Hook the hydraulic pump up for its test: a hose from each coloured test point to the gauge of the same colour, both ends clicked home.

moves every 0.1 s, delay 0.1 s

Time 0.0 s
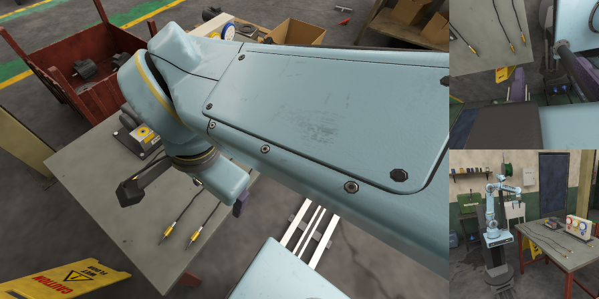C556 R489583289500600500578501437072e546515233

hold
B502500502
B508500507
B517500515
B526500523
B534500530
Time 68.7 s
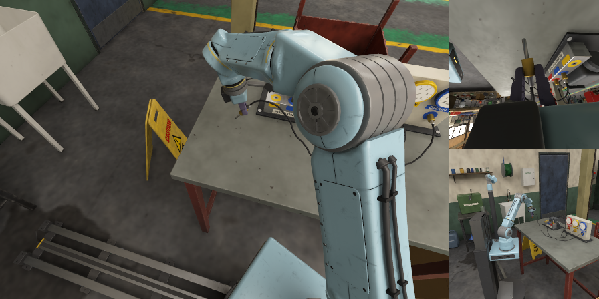C556 R516619367535594501497500600016e534544296

R528498544503491475500
R529501543503490475500
R530503541503490476500
R530507538504492479500
R527508530503494485500
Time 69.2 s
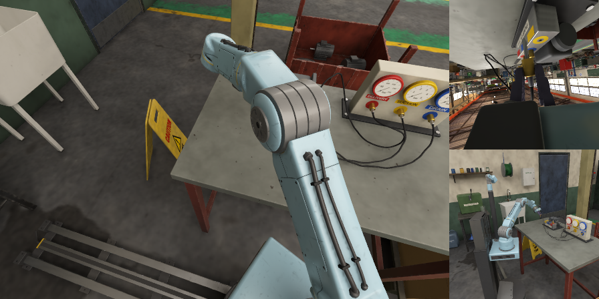C556 R530618387568572512483500598016e523562307

R522508521502496492500
R515507511
R507504504
R502502502
hold
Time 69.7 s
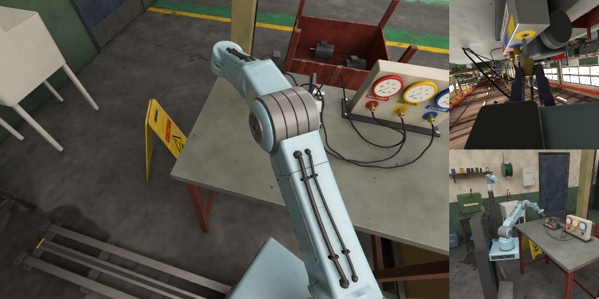C556 R539621397577561518477500597016e523570312

hold
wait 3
R505500501
R510501502
R515501503
R517503503
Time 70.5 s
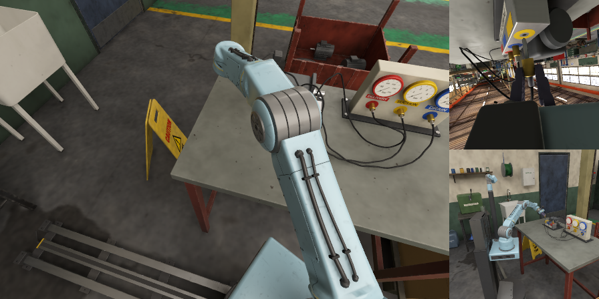C556 R541621397577561518477500597016e524570312

R514506503
R510508502
R505509501
R502510501
R500510500
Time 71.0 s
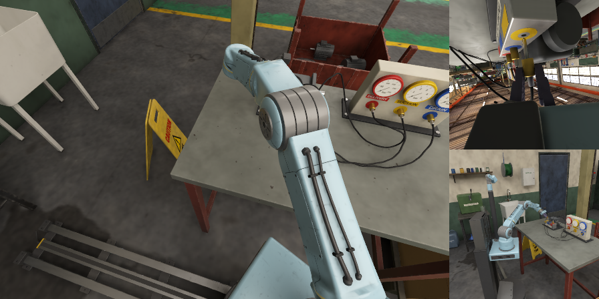C556 R548624399577561518477500597016e528570313

R500508500
R500504500
hold
hold
R500506500
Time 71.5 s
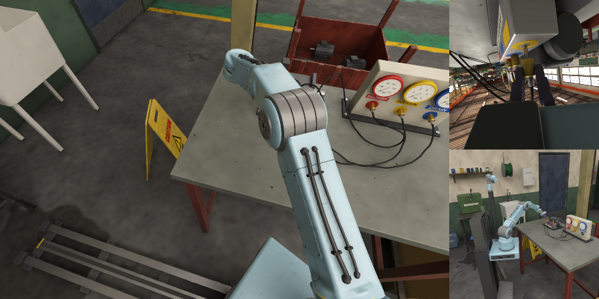C556 R548627399577561518477500597016e528571314

R500511500
R500516500
R501517500
R501520500499500500500
R501519500
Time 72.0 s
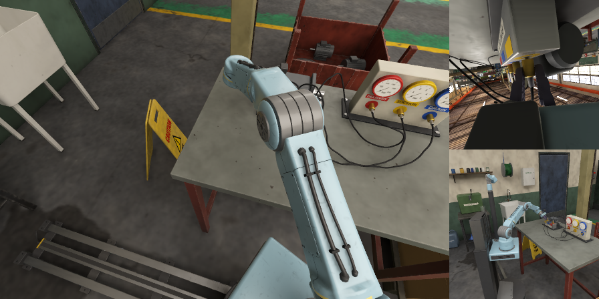C556 R548632399577561519477499597016e527573315

hold
R501515500
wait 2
R501516499
R501517499
hold
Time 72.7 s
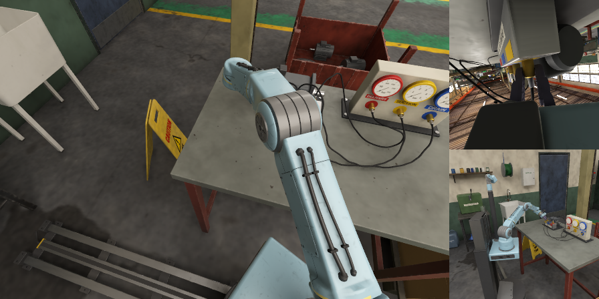C556 R548633399578559520477498597016e527574316

R501517500
hold
hold
R501507499
R501500499
R501498499
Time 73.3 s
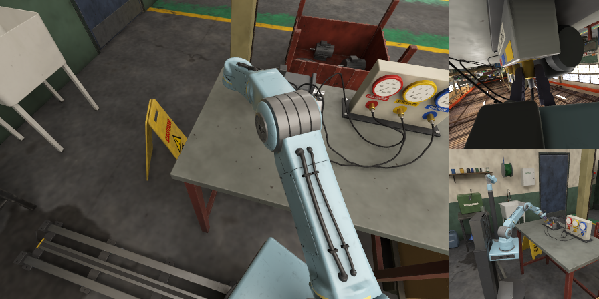C556 R548633399578560519477499597016e526574315

hold
hold
R500500500500500500500
hold
hold
hold
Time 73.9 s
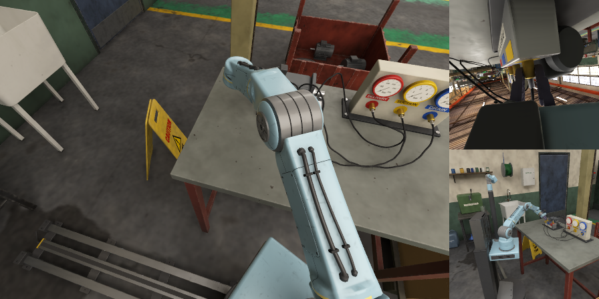C556 R548633399577561519477499597016e527574315

R500500500500500500510
R500500500500500500508
hold
R500500500
R499499499
R496495497499500500500
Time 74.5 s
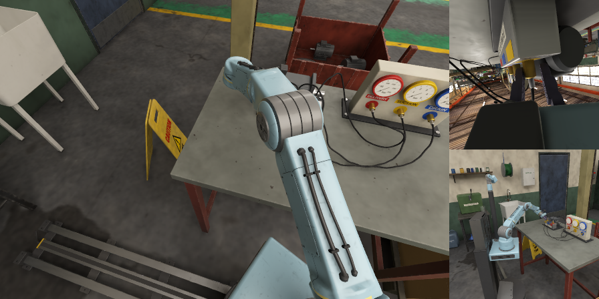C556 R548633399577561519477500597024e527574315

R490489494
R482479490
R475470487
R472463484
R471459482500500500540
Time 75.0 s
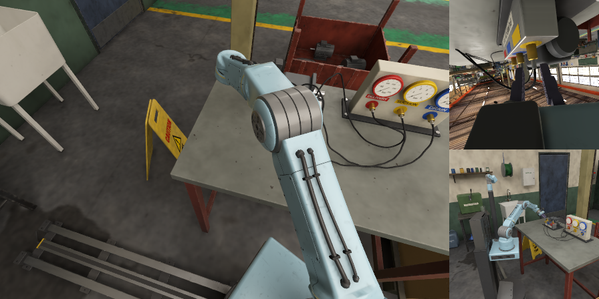C556 R541624395577561518477500597024e523568311

R472455480500500500540
R476455481500500500540
R480458483500500500538
R483463485
R488475490
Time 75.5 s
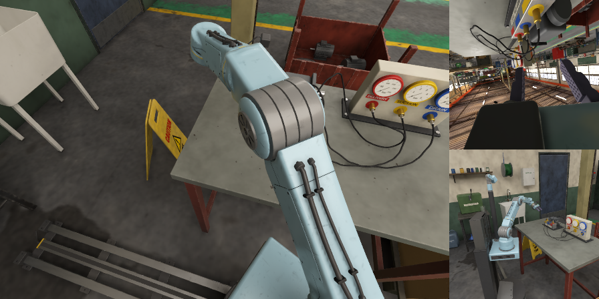C556 R527601385577561519476500597061e517556300

R493485494
hold
hold
R500500500
hold
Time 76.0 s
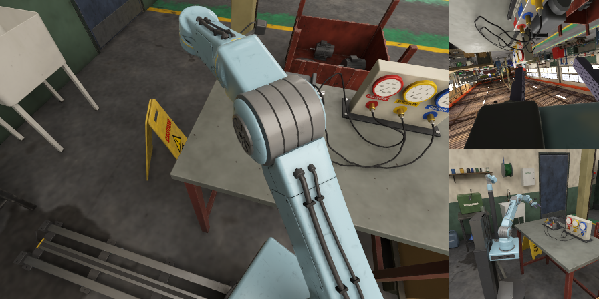C556 R523593381577561519477500597072e515554297

hold
hold
hold
hold
hold
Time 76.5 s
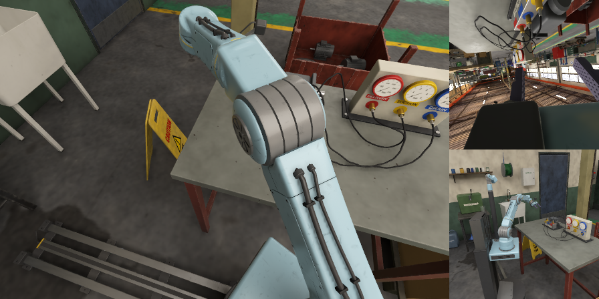C556 R523593381577561519477500597072e515554297

hold
hold
hold
hold
hold
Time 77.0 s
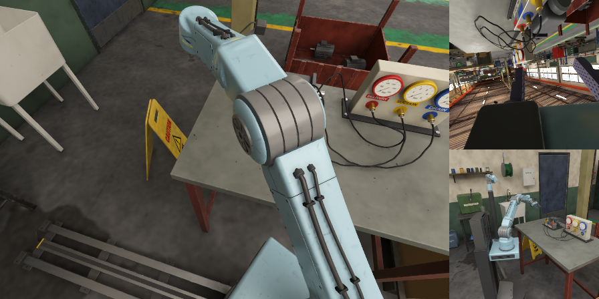C556 R523593381577561519477500597072e515554297

done
